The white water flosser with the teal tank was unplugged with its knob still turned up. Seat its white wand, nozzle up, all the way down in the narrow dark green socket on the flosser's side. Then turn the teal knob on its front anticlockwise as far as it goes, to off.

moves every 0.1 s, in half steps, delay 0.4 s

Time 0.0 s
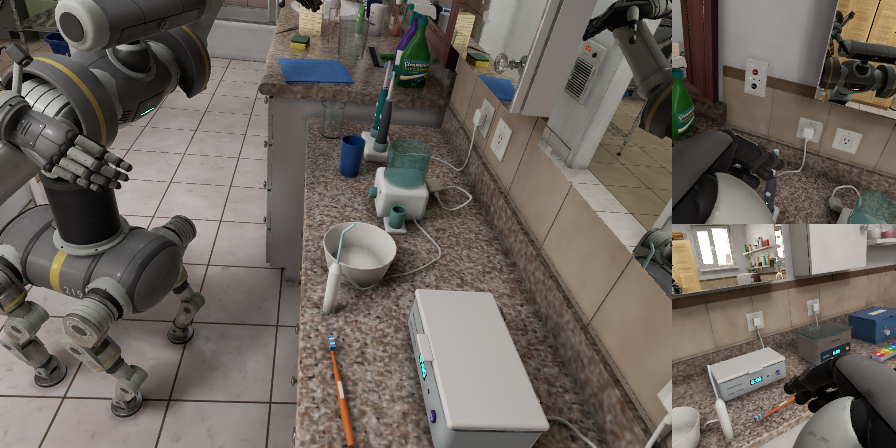C537 R433587392563565543565487425080t513490603i518589604m503590605r489590602l476588586e353631374 L490555527545566440421498439081t513510603i518411604m503411605r489410602l476412586e430556608

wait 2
Ri501500500r500491501l500498501
Rm501500500r500464495l502480506
Ri502500500m502500500r502447473l505455497
Rr502457456l506449473
Rl503468461
Rl502490471
Rl500500486
Rt500501500m500499500r500501496
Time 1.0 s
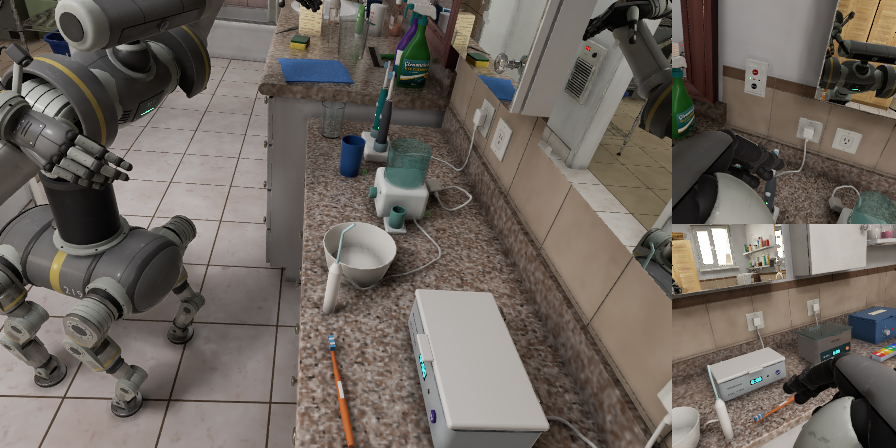C537 R433587392563565543565487425080t513490603i519589604m504590605r489553596l478565591e353631374 L490555527545566440421498439081t513510603i518411604m503411605r489410602l476412586e430556608

R509504496r500500498l501500498
R521508491502498500500r500500498l500500499
R541516484502494500500r500500498
R560524476504490501500t500502501i500498501m500497500r500500499
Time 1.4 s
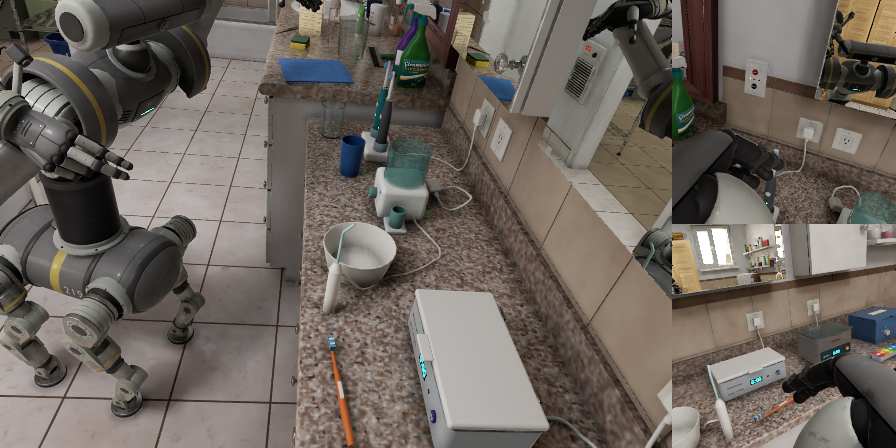C537 R433587392563565543565487425080t513489603i520589604m505590605r491533559l482532553e353631374 L490555527545566440421498439081t513510603i518411604m503411605r489410602l476412586e430556608

R576532469504490501500t500501501m500498500
R586538468506490501500t500502501i500498501m500499500
R589544473506488501500t500503501i500497501m500498500
R590546477506488501500t500508502m500497500r500501499l501501499
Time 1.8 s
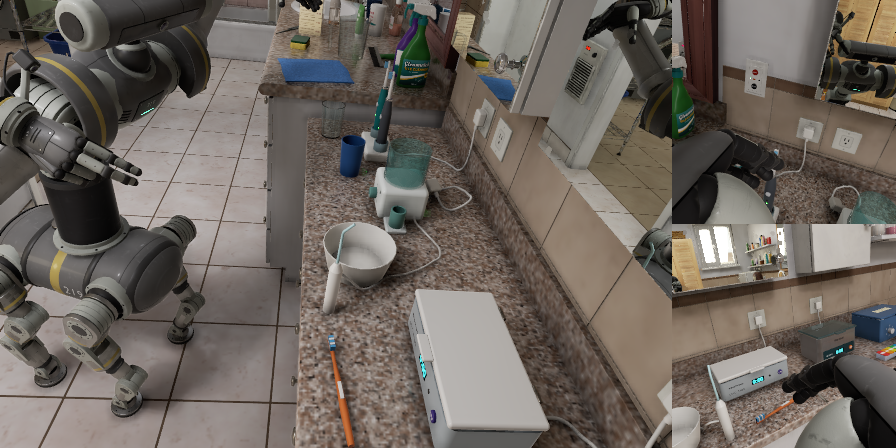C537 R438589390561565545567488427080t513491603i520589604m505589605r491533556l482532551e353630374 L490555527545566440421498439081t513510603i518411604m503411605r489410602l476412586e430556608

R591550482504488501500t500502500i500499500m500498500l501500500
R592552488504488501500t500502500i500497500m500497500
R591554492506488501500t500502499i500498499m500495500
R588554495506488501500i500500499
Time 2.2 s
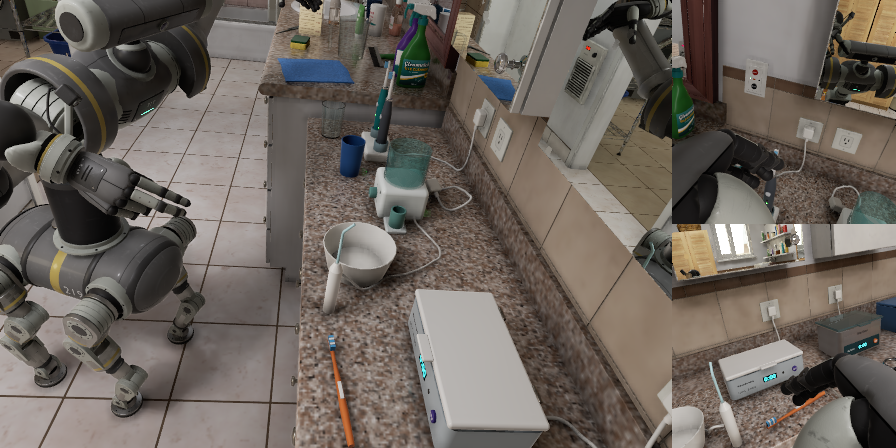C537 R455596384556564553573492432080t513493604i520586605m505587605r491533556l482532550e355625371 L490555527545566440421498439081t513510603i518411604m503411605r489410602l476412586e430556608

R587556497506488501500t500504499i500499498m500495500
R585556497506488501500t500504500i500501499m500497500e572356483
R584554492506490501500t500516501i500498500m500492500r500500498l500500498e593382492
R586552493506490501500t500502500i501504499m500499500r500500501l500501500e603434499 Le502502499
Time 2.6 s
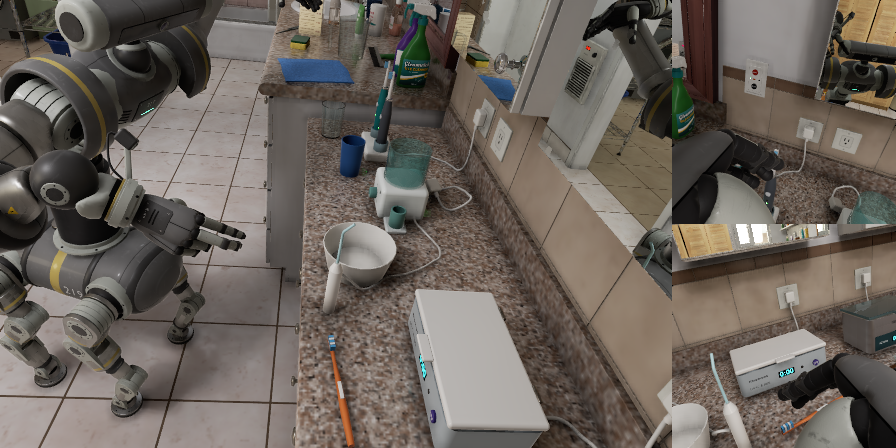C537 R474607382550562560579495439071t513497605i519580607m505582605r491534555l482532550e360613366 L490555527545566440421498439081t513510603i518411604m503411605r489410602l476412586e430556608

R584550494506490500500t500499500i500500499m500498500r500500501e601482499 Le500498500
R576544494504490499500t500495499i500500499l500500501e595512501
R563540495504492501500i500497500e574530502
R546532497504494501500i500496500e549532502
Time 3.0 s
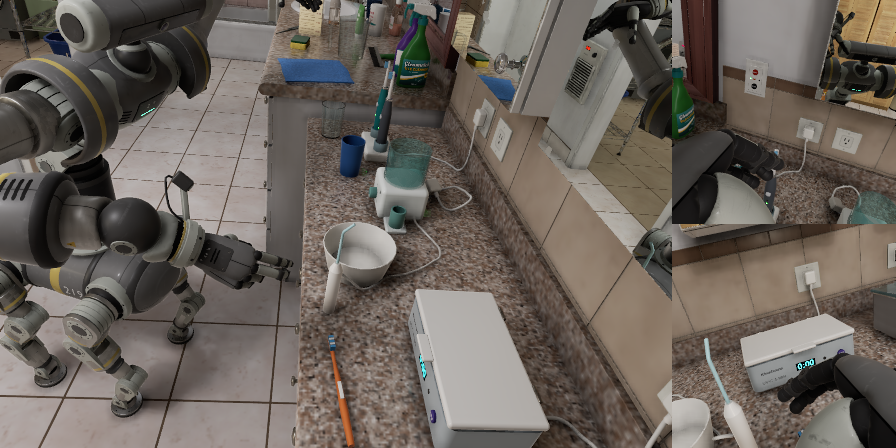C537 R492619381543560567585499447061t513504605i519579606m505576605r491534555l482532550e375586363 L490555527545566440421498439081t513510603i518411604m503411605r489410602l476412586e430557608

R527520499i500496500e529526501
Rt500503501i500501500m500499500
Rt500500501i500499500m501500500
Rm501500500
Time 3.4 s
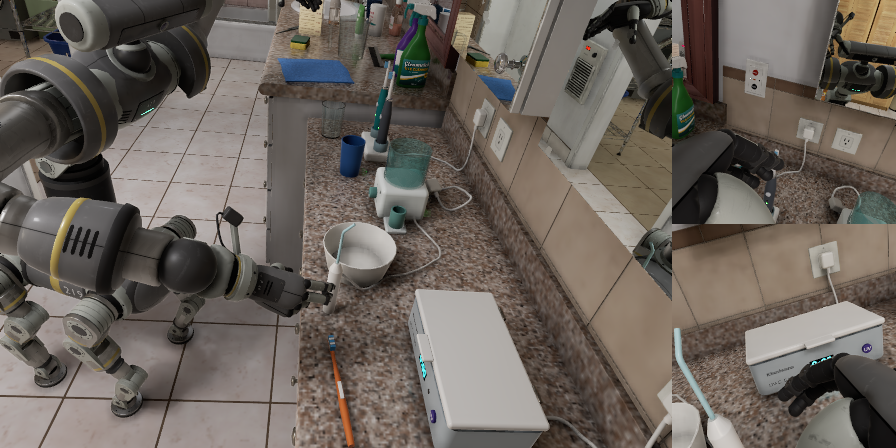C537 R508629380538558572588501453060t513504604i520579606m505575605r491534556l482533550e394587363 L490555527545566440421498439081t513510603i518411604m503411605r489410602l476412586e430556608

R500500500t500499500m500501500
R503504505i500499500
R509508515
R512512526e514508501
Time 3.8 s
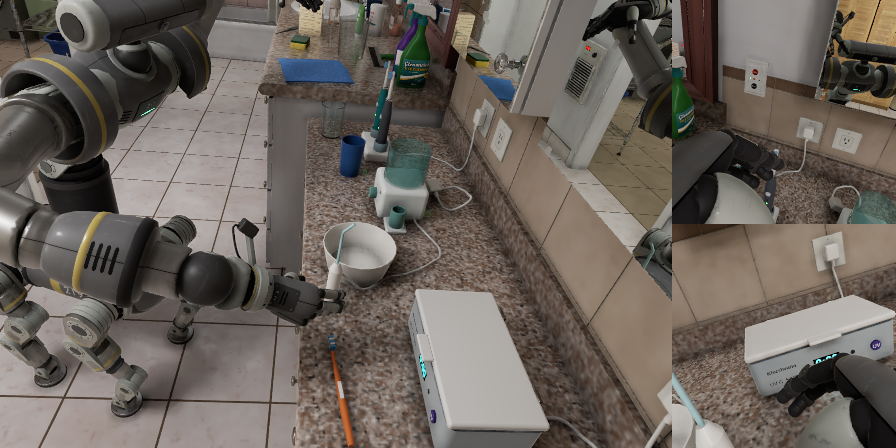C537 R511631380537557573589502454058t513505605i520577606m505574605r491534556l482533550e398590363 L490555527545566440421498439081t513510603i518411604m503411605r489410602l476412586e430556608

R517516537
R520518542t500501500i500498500m500497500
R522514543t500503500i500496500m500495500
R517512537t500506500i500494500m500495500
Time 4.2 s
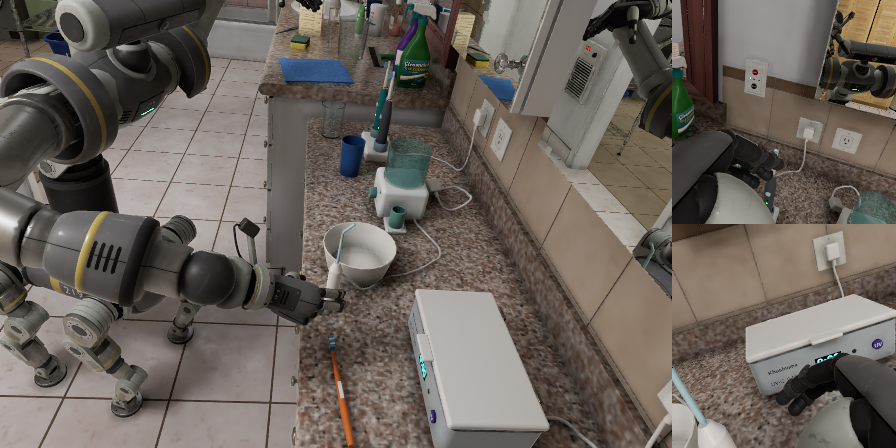C537 R512632381537557573589502454058t513504605i520575606m505575605r491534556l482533550e399590363 L490555527545566440421498439081t513510603i518411604m503411605r489410602l476412586e430556608

R512508526t500508500i500496500m500495500
R509506515t500503500i500496500m500495500
R504502507t500502500i500496500
Rt500501500i500499500m500499500
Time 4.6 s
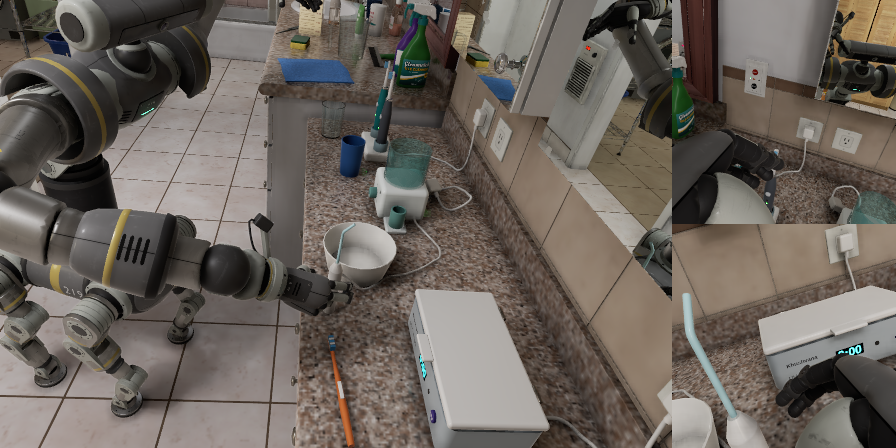C537 R516635389537557573589502454055t513505605i520573606m505573605r491534556l482533550e404590364 L490555527545566440421498439081t513510603i518411604m503411605r489410602l476412586e430556608

Rt500511498i500495499m500495499r500500498l500500499
Rt500501500i500497500m500497500r500499500l501500500
Rt500502500i500495500m500495500r500499500
Rt500503500i500496500m500496500r500500501
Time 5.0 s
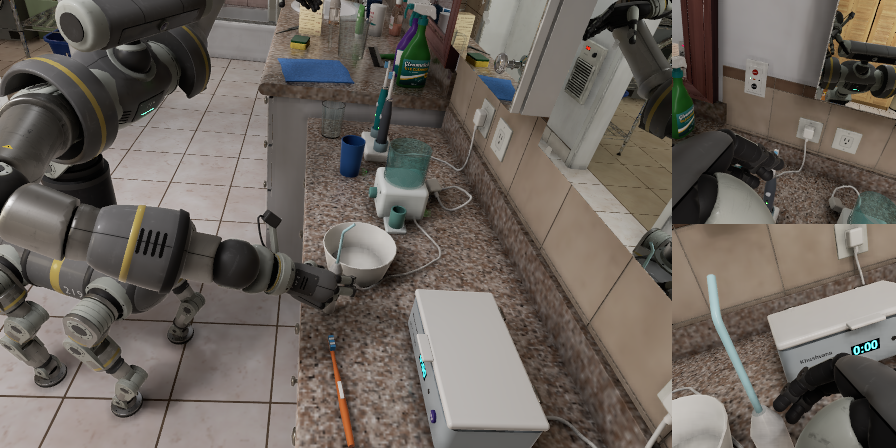C537 R518636393537557573589502454044t513511605i520567606m505567605r491534556l482533550e407589365 L490555527545566440421498439081t513510603i518411604m503411605r489410602l476412586e430556608

Ri500495500m500495500
Rt500505500i500495500m500495500
Rt500504500i500495500m500496500
Rt500504500i500495500m500495500
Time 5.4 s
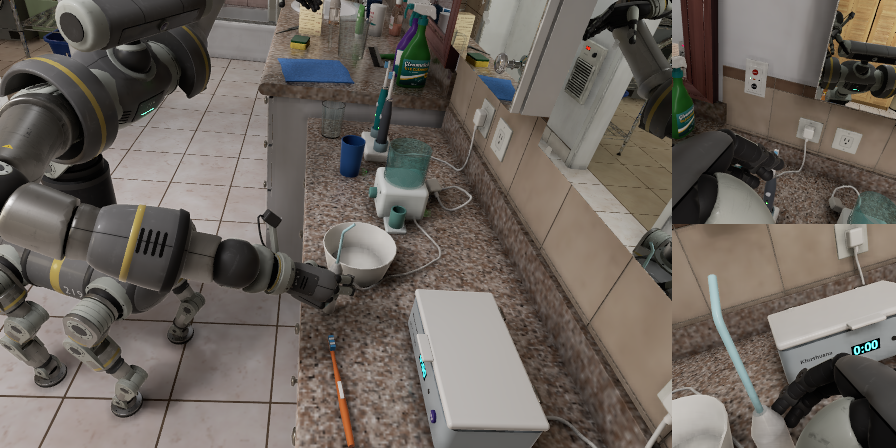C537 R518636393537557573589502454036t513515605i520563605m505563605r492533555l482533550e407589365 L490555527545566440421498439081t513510603i518411604m503411605r489410602l476412586e430556608

Rt500504500i500495500m500495500
Rt500502500i500495500m500495500
Rt500504499i500498499m500498499
Rt501516495i499494498m500494497r500500498l500500498
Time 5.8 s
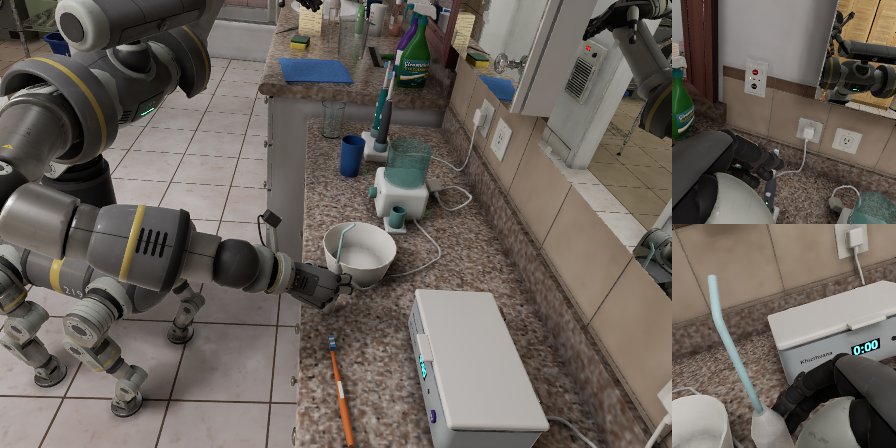C537 R518636393537557573589502454024t513520604i520557605m505557605r492534556l483533550e407589365 L490555527545566440421498439081t513510603i518411604m503411605r489410602l476412586e430556608

Rt503527490i498489496m499490495
Rt503529488i498486495m499487494r500500497l500500498
Ri498485495m499486494l501500498
Rr500500498
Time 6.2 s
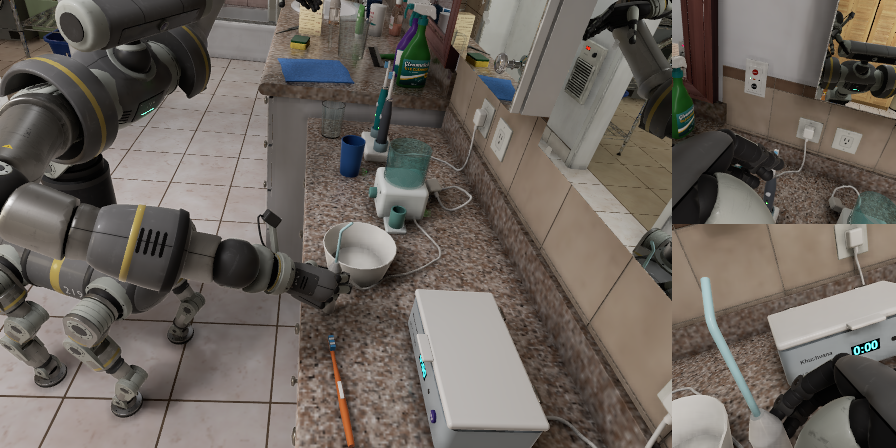C537 R518636393537557573589502454020t513520605i520553606m505553606r492534556l483533550e407589365 L490555527545566440421498439081t513510603i518411604m503411605r489410602l476412586e430556608

Ri498485494r500500498l501500498
Rr500500498l500500498
R500500500498498500500
R500498500494498500500r500500498l500500498
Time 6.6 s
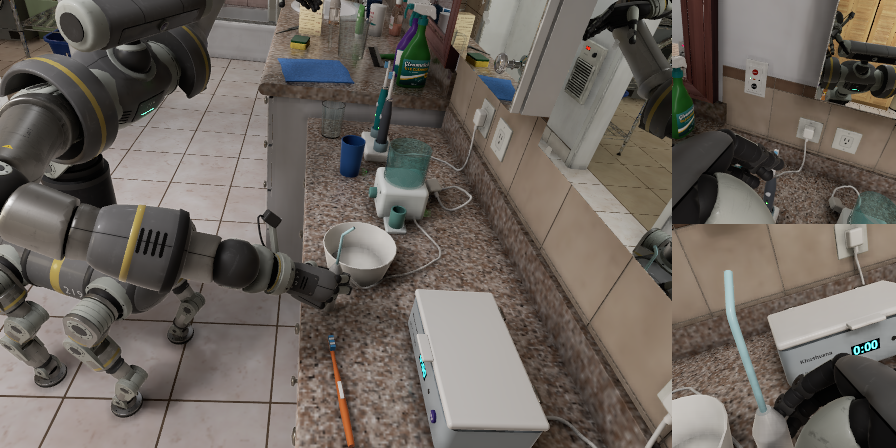C537 R518636393537557573589502454017t513524604i519554605m504553605r492534553l482533548e407589365 L490555527545566440421498439081t513510603i518411604m503411605r489410602l476412586e430556608

R500498500492500500500
R501498502490500500500
R500500502492500500500t502528489r500501498l500501499
R500500500496500501500
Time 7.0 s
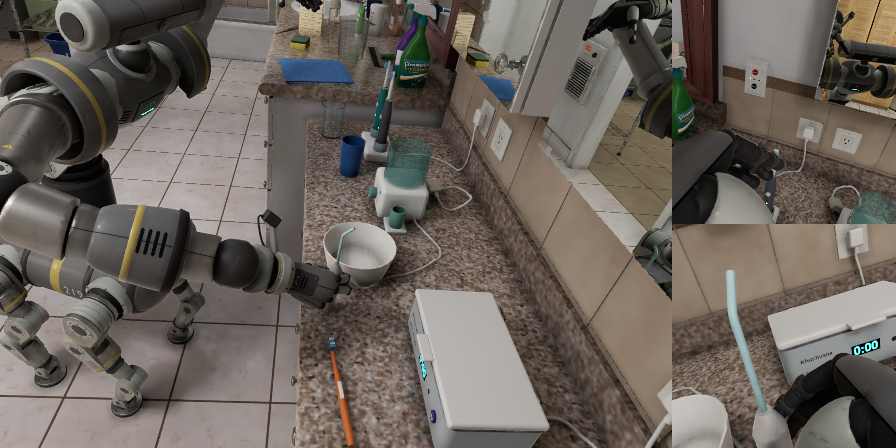C537 R518636393536558573589501454017t513524604i519553605m504553605r492533551l482533546e407589365 L490555527545566440421498439081t513510603i518411604m503411605r489410602l476412586e430556608

R500500500t501516495i499492497m500492497r500500499
Rt500502500i500499500m500499500r500499501l500499501
Rt500500499i500501500m500501500
Rt500500499
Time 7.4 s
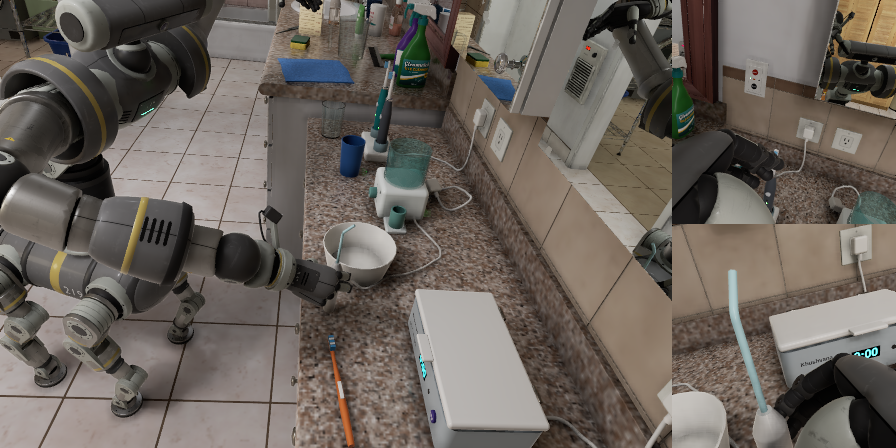C537 R518636393536562569589499455017t513524604i519553605m504553605r492533549l482533544e408586366 L490555527545566440421498439081t513510603i518411604m503411605r489410602l476412586e430556608

Rt500500499i500501500m500501500
Ri500501500m500501500
Rt500497500i500505500m500505500
Rt500493501i500508500m500508500r500500503l500500501
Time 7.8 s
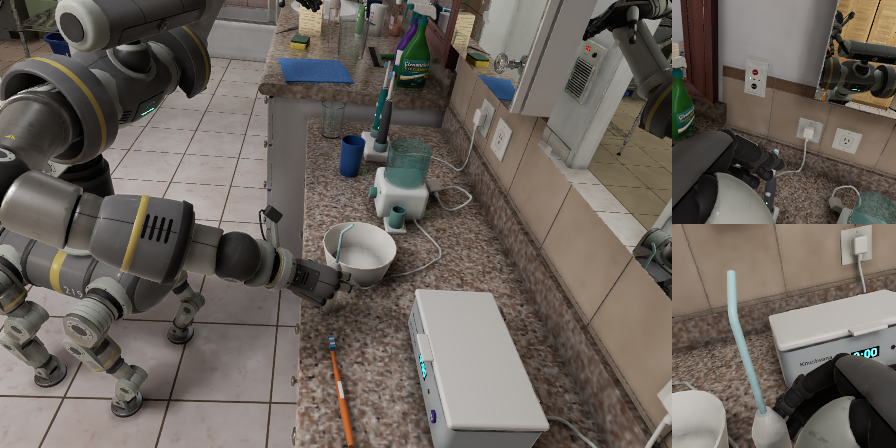C537 R518636393536563569589499455020t513522604i519555605m504554605r492533549l482533544e408585366 L490555527545566440421498439081t513510603i518411604m503411605r489410602l476412586e430556608

Rt500491501i500510500m501510500
Ri501507500l500500503
Rm501504500r500500502
Rl501500502
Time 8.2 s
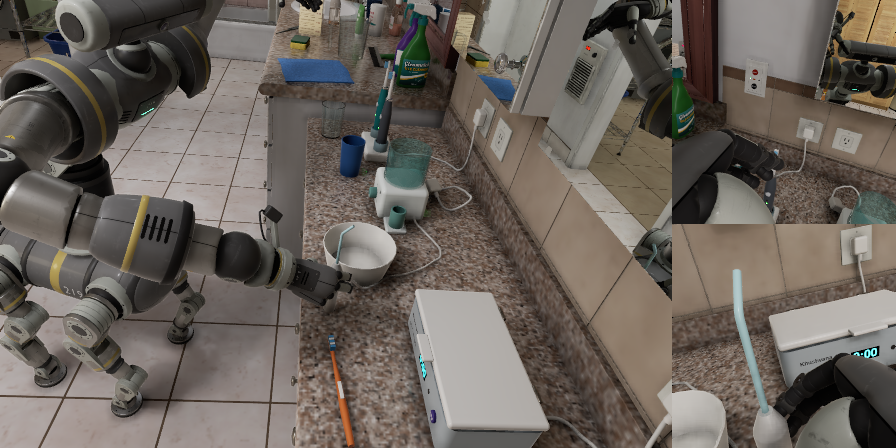C537 R518636393536563569589499455023t513521604i519557605m504556605r492533549l482533545e408585366 L490555527545566440421498439081t513510603i518411604m503411605r489410602l476412586e430556608

Rr500500502l501500501
Rl500500501
Rl500500502
Rr500501501
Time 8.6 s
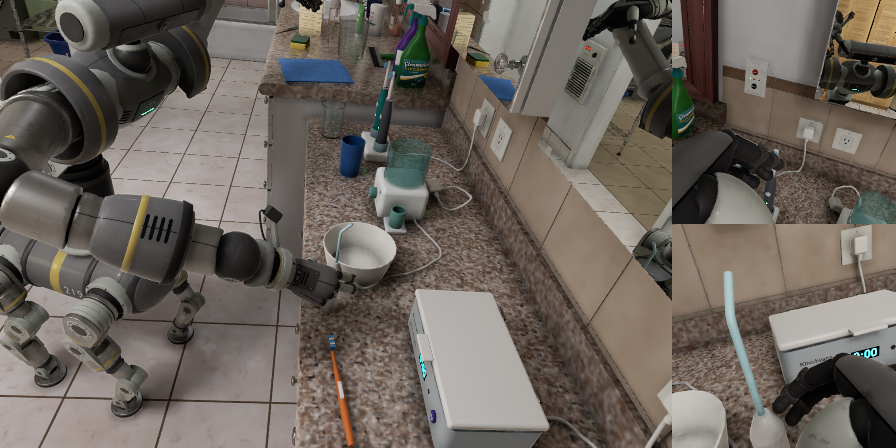C537 R518636393536563569589499455041t513512605i520566605m505566605r492533552l482533547e408585366 L490555527545566440421498439081t513510603i518411604m503411605r489410602l476412586e430556608

hold
hold
hold
R493496486t500498500i500502500m500502500
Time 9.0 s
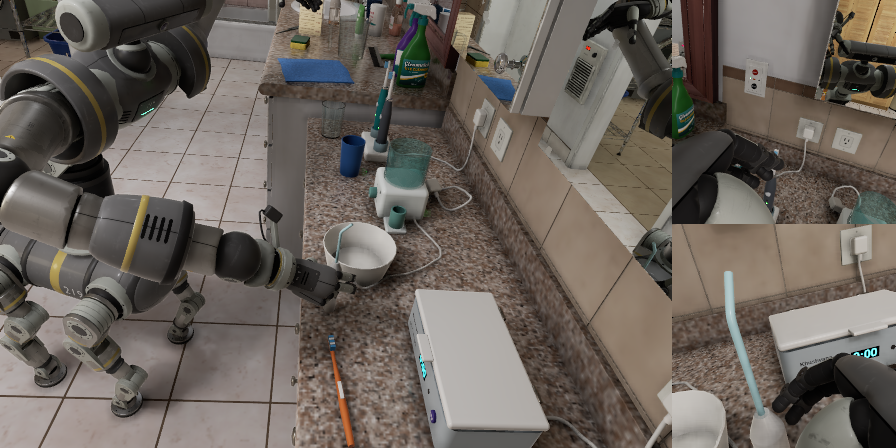C537 R518636393536563569589499455042t513512605i520567605m505566605r492533554l482533549e408585366 L490555527545566440421498439081t513510603i518411604m503411605r489410602l476412586e430556608

R485490469t500499500
R473482452t500496500i500504500m500505500
R460474445502500499500t500499500i500501500m500502500
R441464454507504496500t500496500i500504500m500504500
R429454472512506493500t500498500i500501500m500501500
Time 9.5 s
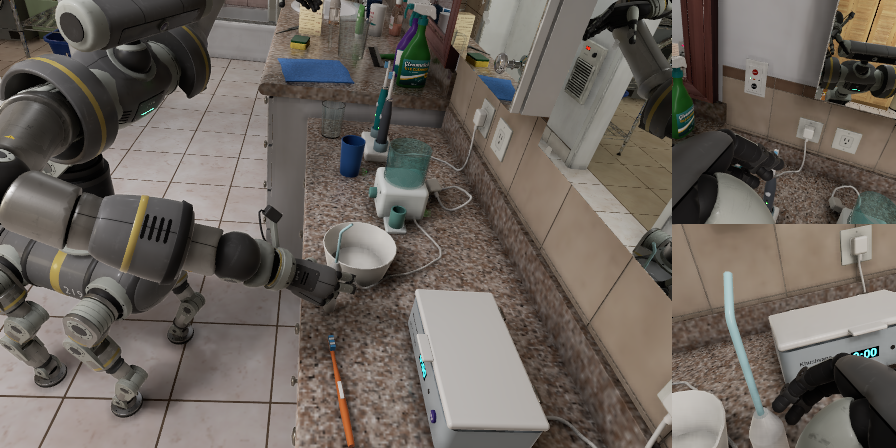C537 R518636392536563569589499455043t513511605i520567605m505567605r492534555l482533550e407585366 L490555527545566440421498439081t513510603i518411604m503411605r489410602l476412586e430556608

R422446491517508490500t500495500i500504500m500504500
R419448500517510488500i500503500
R420448505516512484500
R420448505515512481500
